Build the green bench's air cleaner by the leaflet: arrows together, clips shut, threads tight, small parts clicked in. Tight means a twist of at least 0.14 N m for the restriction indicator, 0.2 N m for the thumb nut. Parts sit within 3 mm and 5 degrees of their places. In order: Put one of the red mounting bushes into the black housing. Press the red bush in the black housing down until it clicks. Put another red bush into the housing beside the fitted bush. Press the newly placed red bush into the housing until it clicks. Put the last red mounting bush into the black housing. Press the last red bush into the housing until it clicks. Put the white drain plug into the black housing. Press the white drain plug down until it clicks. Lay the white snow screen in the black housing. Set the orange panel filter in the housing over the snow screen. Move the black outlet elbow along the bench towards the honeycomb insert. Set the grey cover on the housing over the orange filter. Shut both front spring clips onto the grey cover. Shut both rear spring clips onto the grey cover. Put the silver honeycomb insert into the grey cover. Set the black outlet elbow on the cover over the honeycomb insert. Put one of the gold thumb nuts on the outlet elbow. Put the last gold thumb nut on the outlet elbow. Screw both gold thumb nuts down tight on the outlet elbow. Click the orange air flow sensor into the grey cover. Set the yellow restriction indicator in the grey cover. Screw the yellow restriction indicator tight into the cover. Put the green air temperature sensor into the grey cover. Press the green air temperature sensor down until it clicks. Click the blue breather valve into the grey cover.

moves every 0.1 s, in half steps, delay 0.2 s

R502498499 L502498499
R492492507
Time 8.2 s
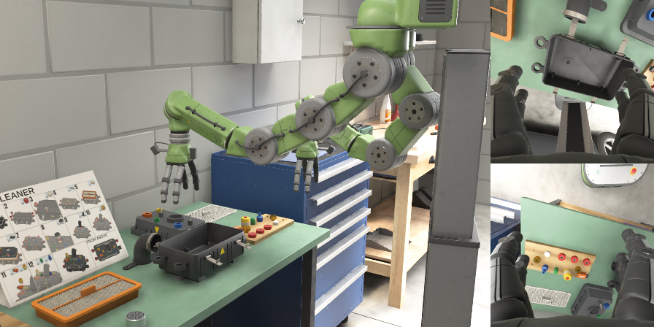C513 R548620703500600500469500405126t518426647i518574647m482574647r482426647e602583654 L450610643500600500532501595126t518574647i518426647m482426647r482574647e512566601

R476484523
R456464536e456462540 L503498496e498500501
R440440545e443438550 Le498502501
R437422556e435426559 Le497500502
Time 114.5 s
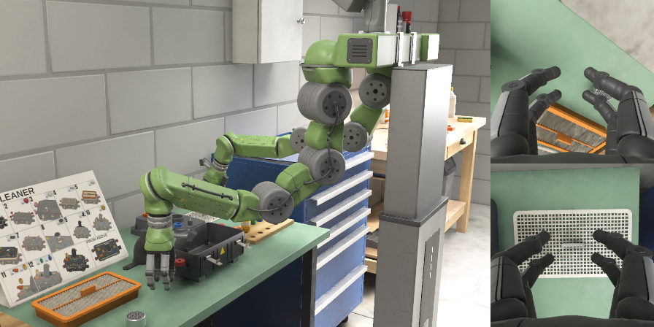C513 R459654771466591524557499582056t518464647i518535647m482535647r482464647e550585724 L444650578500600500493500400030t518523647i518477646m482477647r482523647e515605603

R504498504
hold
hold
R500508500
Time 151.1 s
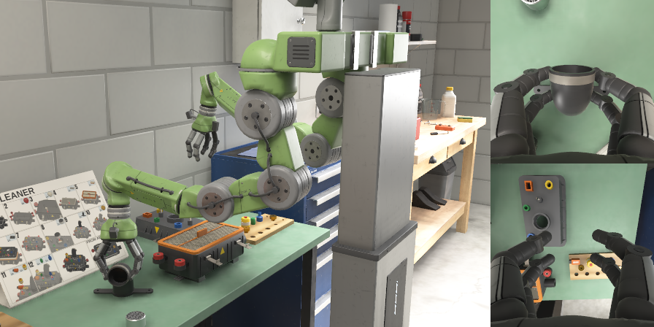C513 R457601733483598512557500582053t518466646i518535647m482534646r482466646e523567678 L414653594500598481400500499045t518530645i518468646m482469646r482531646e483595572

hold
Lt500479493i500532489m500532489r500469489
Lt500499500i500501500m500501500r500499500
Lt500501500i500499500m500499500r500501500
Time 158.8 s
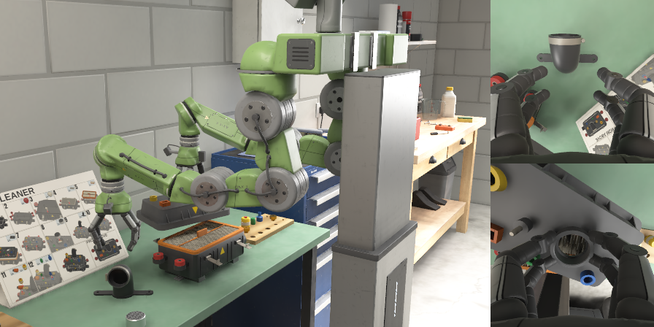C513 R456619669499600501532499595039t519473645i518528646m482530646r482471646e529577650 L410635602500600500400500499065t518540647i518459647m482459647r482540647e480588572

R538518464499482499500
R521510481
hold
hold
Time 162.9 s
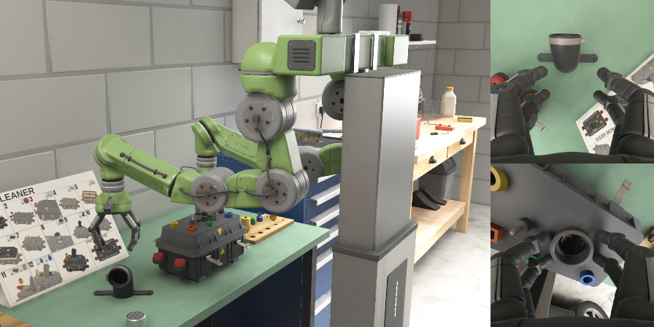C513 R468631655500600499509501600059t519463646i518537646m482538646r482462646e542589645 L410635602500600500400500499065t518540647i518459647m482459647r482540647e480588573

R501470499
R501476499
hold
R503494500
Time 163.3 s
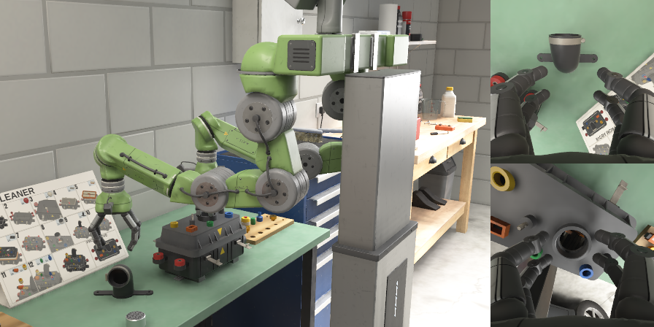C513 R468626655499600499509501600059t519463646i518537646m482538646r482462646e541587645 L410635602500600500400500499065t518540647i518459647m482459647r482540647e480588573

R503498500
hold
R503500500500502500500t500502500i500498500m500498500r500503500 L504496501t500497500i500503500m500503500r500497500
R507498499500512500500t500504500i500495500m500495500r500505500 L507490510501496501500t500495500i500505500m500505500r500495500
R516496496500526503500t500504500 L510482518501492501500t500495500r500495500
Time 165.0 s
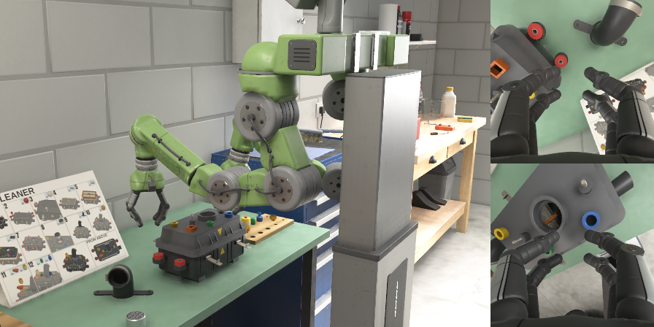C513 R483624649475597500593524529031t519477646i518523646m482524646r482478646e565602641 L431623621497600507405499468028t518522647i518477647m482477647r482523647e490589574

R534504488482572499500t500504500i500496500m500496500r500504500 L575500507508478500500t500495500i500506500m500506500r500494500
R534504488482570499500t500504500i500496500m500496500r500504500 L575500504510478499500t500495500i500506500m500506500r500494500
R535508487482570499500t500504500i500496500m500496500r500504500 L575502501510480499500t500495500i500506500m500506500r500494500
R534510488482572499500t500504500i500496500m500496500r500504500 L575506495507480499500t500495500i500506500m500506500r500494500
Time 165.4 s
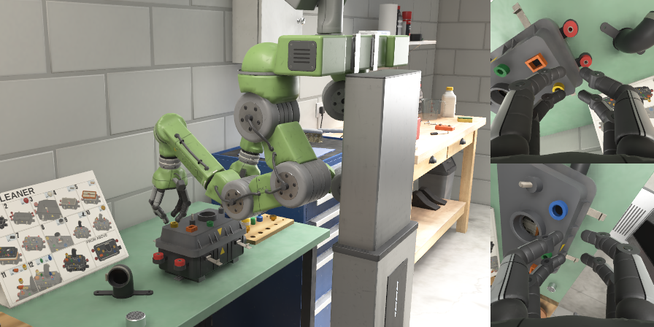C513 R490625647475597500594524475021t519482646i518519646m482519646r482483646e571604641 L445622624495599512411501454015t518516647i518484647m482484647r482516647e499593569

R531512489480572500500t500504500i500496500m500496500r500504500e534508500 L575510490507480499500t500495500i500506500m500506500r500494500e545512452
R531512489480572500500t500504500i500496500m500496500r500504500 L572514487508480497500t500495500i500506500m500506500r500494500
R531516491482572499500t500504500i500496500m500496500r500505500 L571516483508480497500t500495500m500505500
R530518493483572500500t500504500i500496500m500496500r500505500 L569520478507478496500t500494498i500510496m500510496r500491496
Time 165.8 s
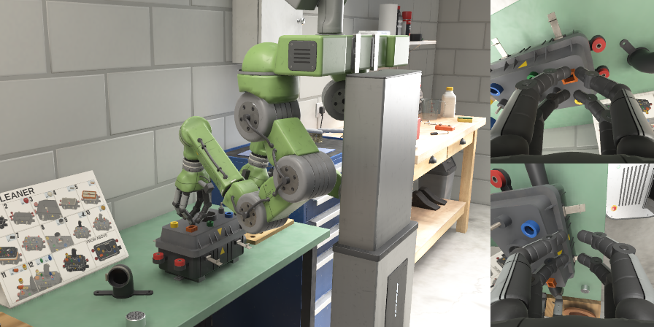C513 R497626645475597500569518430012t519487646i518514646m482515646r482487646e577607641 L461623624492598517419504441002t518510647i518491647m482491647r482509647e509598561

R527522493483572500500t500504500i500496500m500496500r500505500 L563526476507478496500t500480489i500530482m500530482r500470482
R525524494482570499500t500504500i500496500m500496500r500505500e534506500 L558532473506480494500t500485492i500522488m500522488r500478488e515518467
R521528496482570499500t500504500i500496500m500496500 L554536471504480496500t500492496i500513494m500513494r500487494
R518530498480572500500i500496500m500496500 L551540469504480496500t500498499i500505498m500505498r500495498
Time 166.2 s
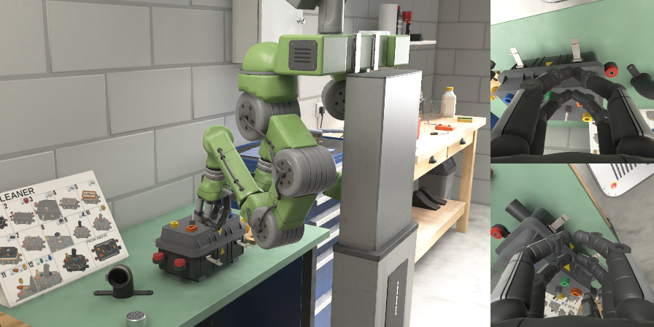C513 R503630643474597501524507403002t519492646i518510646m482510646r482492647e583612641 L475627620491597522430509430000t519506647i518495647m482495647r482505647e516604549

R513530499480572500500t500504498i500494497m500493497r500507497 L537548474503486497500
R511534500482570499500t500509495i500485493m500485493r500516492e524504498 L520554480500492497500i500505497m500505497r500495497e515508456
R507548501486556500500t500503499i500494498m500495498r500507498 L510556484500496497500t500497498i500505497
R504562501492538500500r500506497 L507558487m500505497
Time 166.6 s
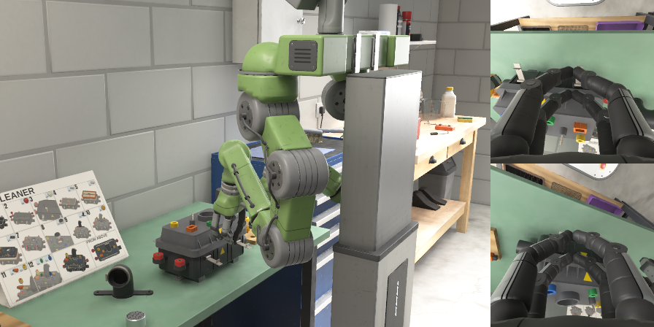C513 R507636643475597500474493404000t519494646i518507647m482507647r482494647e589615641 L485636614490597524440513421000t519507647i518495647m482494647r482506647e520610537

R501570501494520500500i500495498r500505498 L504566493500498500500r500495498
R501572501 L501570499i500505498
R497562503 L499562501i500504498
R493546504i500496498 L493548504t500497499
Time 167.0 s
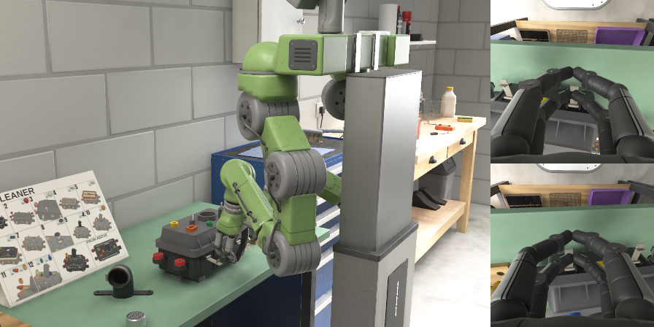C513 R508648643475597500447487416000t519494647i518507647m482507647r482495647e595616640 L487648612491597523441514420000t518507646i518495647m482494647r482506646e523611530

R482526513t500503498m500496498 L480526511r500496498
R473508519 L472508517t500498499m500504498
R480484514 L480484514
R494468506 L493466504i500505498
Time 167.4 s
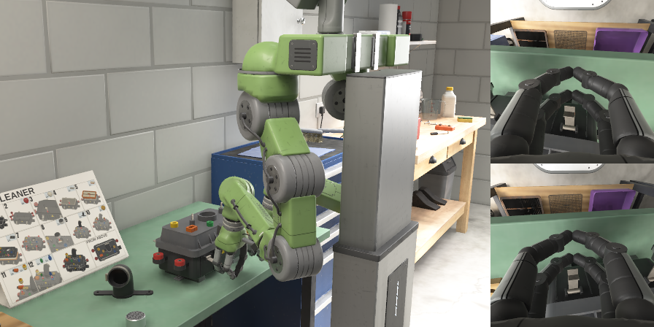C513 R506659644475597500446486417000t519494647i518507647m482508647r482495647e596617639 L485659613491597523442514420000t518507646i518494647m482494646r482506646e524613530

R501458499 L501456499
R501454499 L501454499
R494456503 L496458504
R486460509r500504498 L487460510
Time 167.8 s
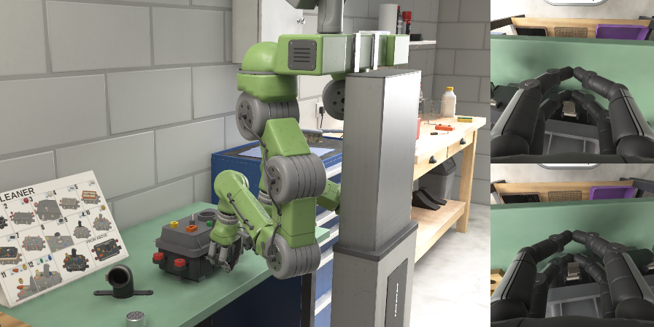C513 R504653646475597500446486417000t519494646i518507646m482508647r482495647e592618639 L482653614491597523442514420000t518507646i518495646m482493646r482506646e523613534

R480468514t500502499 L480466514i500504498
R477474517i500496498 L476474516
R475480517m500496498 L473482519
R475486517 L475486517
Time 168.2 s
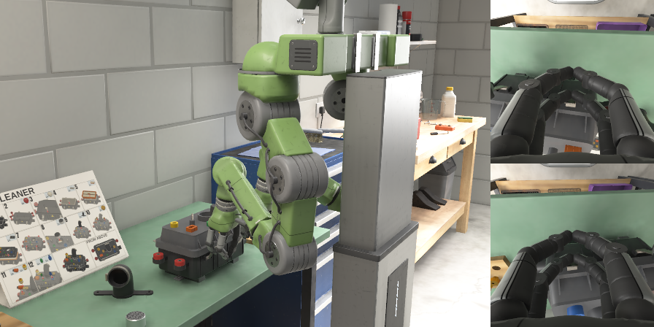C513 R502645647475597500447486417000t519494646i518507646m482508647r482495647e586618639 L480645616491597523442514420000t518507646i518495646m482493646r482506646e521613539

R483492511 L483492511
Rr500504498
L492496506501500501500
hold
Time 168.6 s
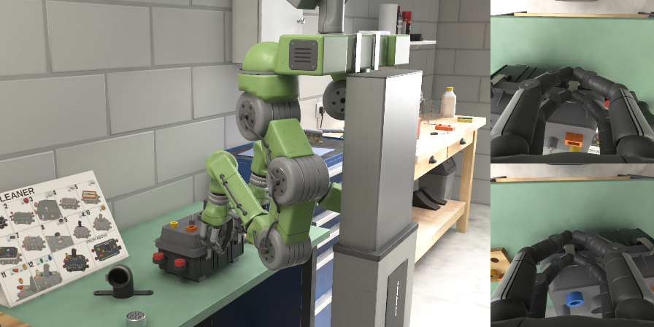C513 R498642650476597499446486417000t519494646i518507646m482508646r482495647e579618639 L476642618491597523442514420000t518507646i518495646m482493646r482506646e519613545

R494496506 L496496504m500504498
R506486497 L507484496
R517468489 L517468489r500496498
R513436490 L513438490
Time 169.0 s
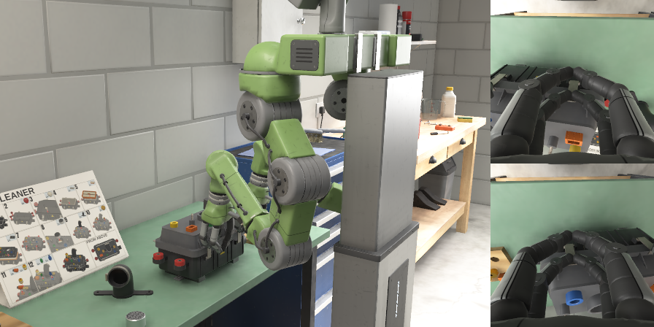C513 R498642650476597499446486417000t519494646i518507646m482508646r482495647e579618639 L476642618491597523442514420000t518507646i518495646m482493646r482506646e519613545

R497410503r500504498 L497410503i500503498
R466406523499500496500 L469404523497500494500
R439418541494500492500 L442418541494500492500r500497498
R415444557490500487500 L417448558490500487500
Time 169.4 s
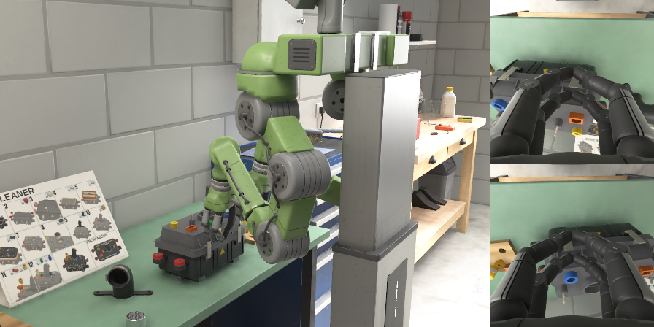C513 R499630649475597500447486417000t519494646i518507646m482508646r482495646e578612639 L477630618491597524442514420000t518507646i518494646m482493646r482506646e517608546

R404474566489500486500i500497498 L403476567490500484500
R397492570489500483500 L397492570489500483500
R396496571489500483500m500497498 L396496571489500483500
R399496568489500486500 L399496568490500485500
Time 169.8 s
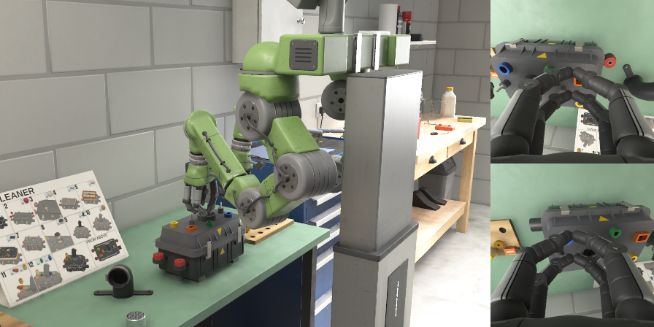C513 R484619659485599494445486417000t519494646i518507646m482508646r482495646e558594644 L463619628500599517443514419000t518507646i518494646m482494646r482507646e505594565

R403496567490500487500 L404496566490500485500
R410500563490500487500 L411502561491500486500
R415512557489500486500 L417514558490500485500
R421526554490502485500i500496499e399438557 L423528556490500485500i500504499e411440573
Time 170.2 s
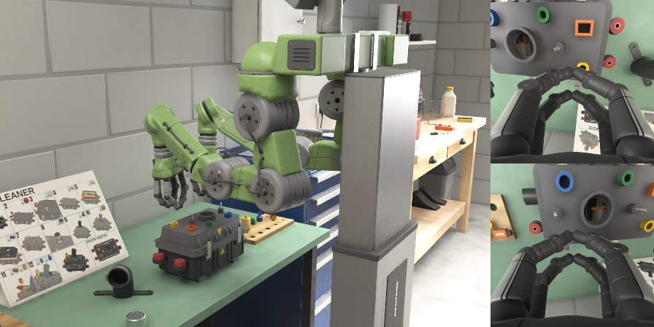C513 R464619673498599485443486419000t519494646i518507646m482508646r482495646e532582655 L442618642513599508445514418000t518507646i518494646m482494646r482507646e485582585

R431552547493502490500e417462547 L434552547493500490500
R444582537 L448584538500498497500
R466608520500500503500e473536516 L469610523e466554526
R480600509 L483602514i500504498m500503498
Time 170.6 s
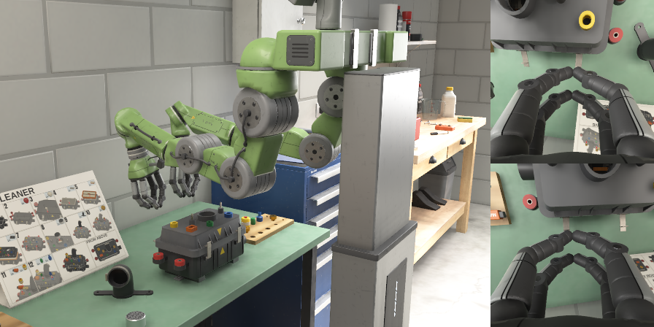C513 R448624684510597477442487420000t519494646i518507646m482508646r482495646e512572666 L426624653525597500446514417000t518507646i518494646m482494646r482507646e467572600

R493596501 L496598504
R497584500 L501588501
R500570497 L504572501m500503499
R501554496 L507556499
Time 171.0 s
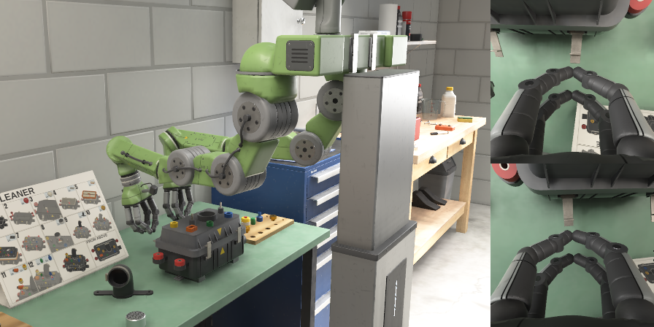C513 R443646687511597476442486420000t519494646i518507646m482508646r482495646e507579669 L421646656526597499446514417000t518507646i518494646m482494646r482506645e462582603

R513534490e513538493 L514534491e501512499
R527514481e527540484 L528516480e524528481
R528494480e527526484 L530492481e524528481
R514472489 L517474489
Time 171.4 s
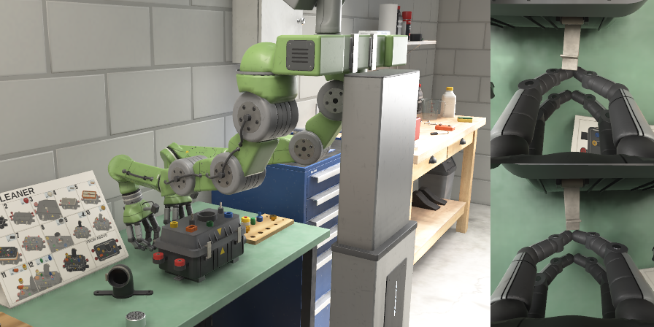C513 R444658687509597476442486420000t519494646i518507646m482508646r482495646e508586669 L422658656525597500446514417000t518507646i518494646m482493646r482506645e463587603

R501458499t500520488i500472482m500472483r500528481 L501458499
R499456501t500534475i500455460m500455461r500545459 L499458501
R504456499t500536470i500452453m500452454r500547452 L504456499499500499500
R511458491t500531477i500457464m500457465r500543463 L511458491
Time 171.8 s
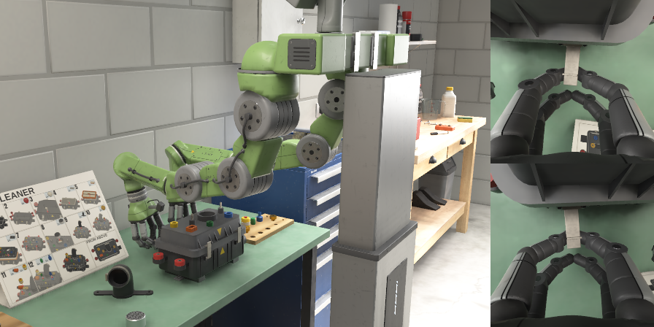C513 R447654684508597477442486420000t519495645i518506646m482507645r482496645e512589666 L426654653524597501446514417000t518507646i518494646m482493646r482506645e467590600

R520462486t500526483i500463473m500463474r500537472 L520462486
R525468483t500520488i500470481m500470482r500530480 L525468483t500482490i500526484m500526485r500474485
R528476480t500523486i500466477m500466478r500534476 L528476480t500468476i500544462m500544463r500457463
R528482480i500466478m500466478r500534477e508502494 L528482480t500465472i500547455m500547455r500453456e520494483
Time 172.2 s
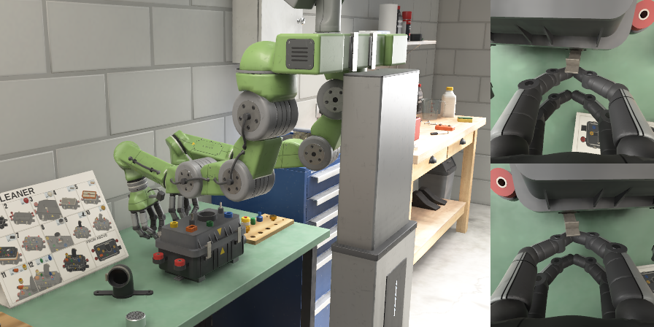C513 R449646684508597477442486420000t519497644i518506645m482506644r482497645e514587665 L427646652525597500446514417000t518507646i518494646m482493646r482506645e468588598

R523490486t500522488i500468480m500468480r500532479 L521490484t500469477i500543463m500543463r500457464
Rt500522487i500467479m500467479r500533478 L517496491t500469478i500544462m500544463r500457464
R514498489t500526483i500462472m500462473r500538471 Lt500466474i500548455m500548456r500453457
Rt500530479i500458466m500458467r500542465 Lt500463469i500550448m500550449r500450450
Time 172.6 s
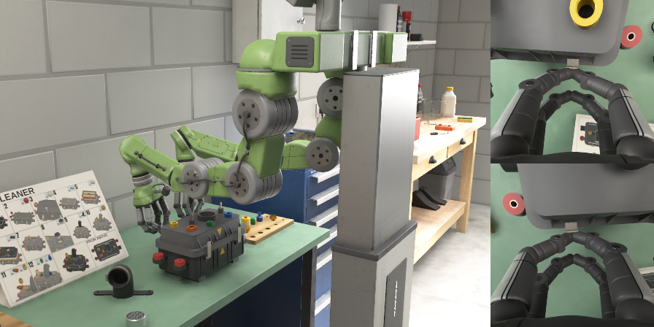C513 R452642681508597477442486420000t518496645i518506645m482506645r482497645e518587663 L431642649524597501446514417000t518504644i518496645m482495645r482504644e472587595

Rt501533474i500454459m500454460r500546458 Lt500461468i500551445m500551446r500449447
R504490496t501528480i500459467m500459468r500541466 L506490497t501467475i500547456m500547457r500454458
R490476507t500508493i500481487m500481488r500518487e469464517 L493476507t501490492i500522484m500522484r500479485e487494510
R497464534503500500500t500486501i500509500m500509500r500488500 L473464490500496500500t500519502i500485500m500485500r500516501
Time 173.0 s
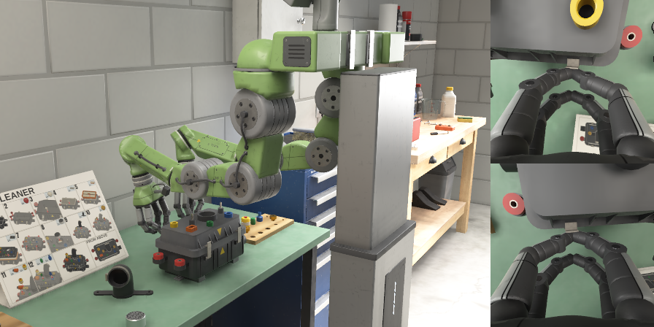C513 R452642681508597477442486420000t518497645i518506645m482506645r482497645e519588662 L431642649524597500446514417000t518504644i518496645m482495645r482504644e473587595

R520464571506500503500t500479501i500519501m500519501r500479501 L455464458497490503500t500527502i500472501m500473501r500528502
R549478593509502503500t500482502i500519503m500518502 L451474421497484506500t500524503i500472503m500474503
R573486600511502503500t500490501 L461484394496480507500
R590490594516500504500 L472490377496476507500
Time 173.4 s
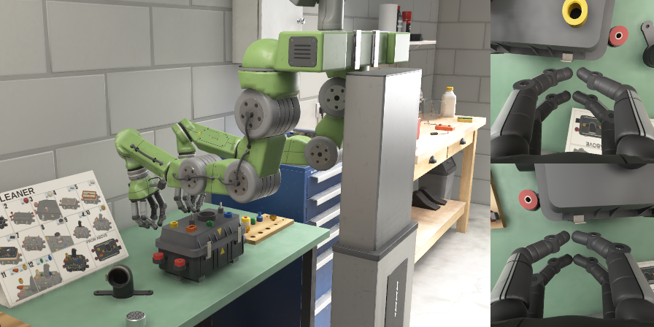C513 R454636688508597479442487420010t518485645i518511645m482512645r482489645e517582666 L427636646524597501449513415016t518519645i518486644m482485645r482514645e469584595

R598492589517500506500 L481492371494476509500
R602494587517500506500 L488496378494478509500
R601498589516500504500 L489500391496482507500
R592502583514502503500 L491502415496486504500
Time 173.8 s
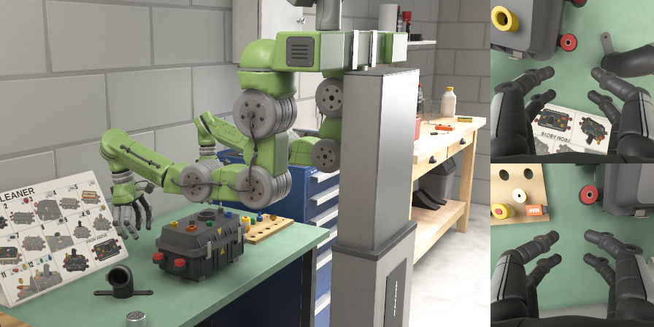C513 R470634708504599488442492419033t518475646i518524647m482524646r482476646e529583669 L419634623518598502463509408047t519532647i518468646m482468647r482531646e473586581

R584504574511502503500 L493502442496492501500
R568502559509500503500 L496502467
R550500541506500500500
R528500520 L501500496499500501500
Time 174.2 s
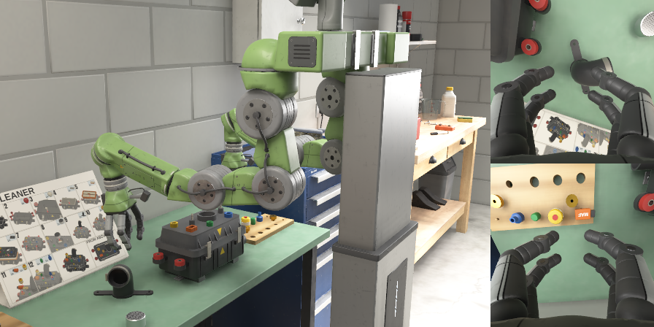C513 R489634726500600497441498419033t518475646i518524647m482524646r482476646e539586671 L417634604514599502472506404048t519532647i518468646m482468647r482532646e478587573

R513498507
hold
hold
R500500497 L501498499
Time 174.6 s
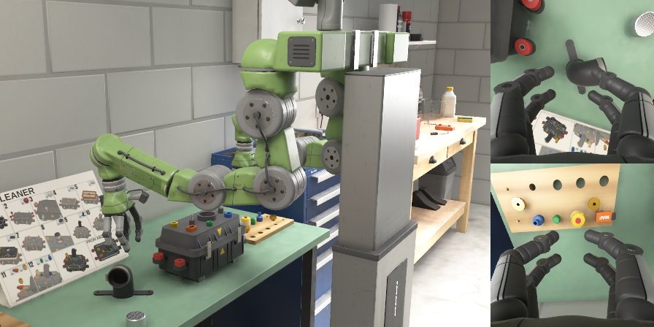C513 R496634732500600499441499419033t518475646i518524647m482524646r482476646e542586672 L417634603514599501472505404048t519532647i518468646m482468647r482532646e478587573

hold
hold
R500498497
hold
hold
